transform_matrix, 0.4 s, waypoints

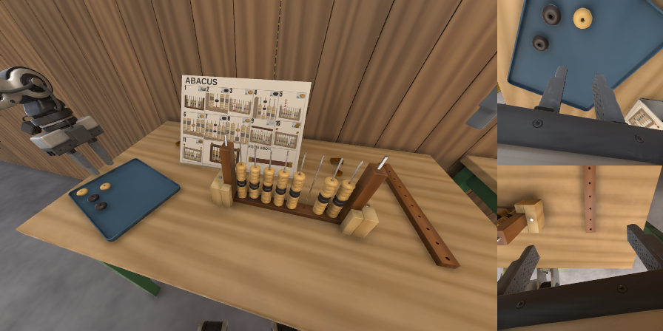R 370 -410 287, 0 0 -100, 0 -100 0, 110. L 462 417 99, -6 -22 -97, 96 -27 1, 33. Base. Head 1 41. Camera 124 2 400, 76 1 -66, 2 -100 0
right matrix: 1.000 0.000 0.001 0.370 0.000 -1.000 0.001 -0.410 0.001 -0.001 -1.000 0.287; gripper: 0.110
left matrix: 0.263 0.963 -0.056 0.462 0.938 -0.269 -0.219 0.417 -0.226 0.005 -0.974 0.099; gripper: 0.033
base: 0.000 0.000 0.000
head: 0.020 0.715

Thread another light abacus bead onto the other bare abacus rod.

left matrix: 0.217 0.974 -0.059 0.465 0.945 -0.225 -0.238 0.462 -0.245 -0.004 -0.969 0.059
